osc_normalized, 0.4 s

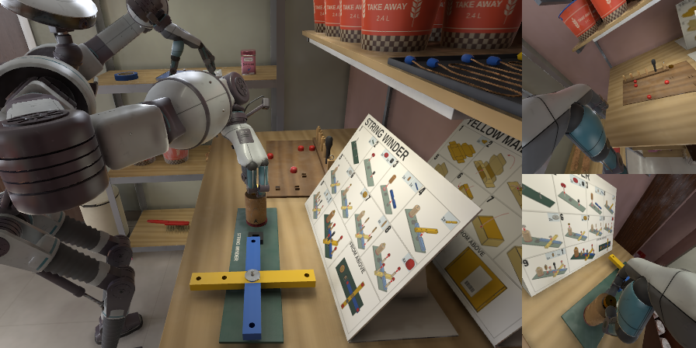R 518 -511 1000, 1 0 -100, -9 -100 0, 10, tips 20 36 134, 27 77 135, 9 56 86. L 508 15 1203, 0 0 -100, -100 0 0, 119, tips 21 14 152, 30 -130 154, 6 -130 154. Camera 270 -1134 1406, 35 81 -47, 91 -41 -2

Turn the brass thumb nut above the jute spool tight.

[0.000, -0.002, -0.002, 0.000, 0.000, 0.000, 0.73, -0.039, -0.036, 0.003, 0.028, 0.046, 0.008, 0.000, 0.000, 0.000, 0.000, -0.001, 0.000, 0.000, 0.000, 0.000, -1.00, 0.000, 0.000, 0.000, 0.000, 0.000, 0.000, 0.000, 0.000, 0.000]
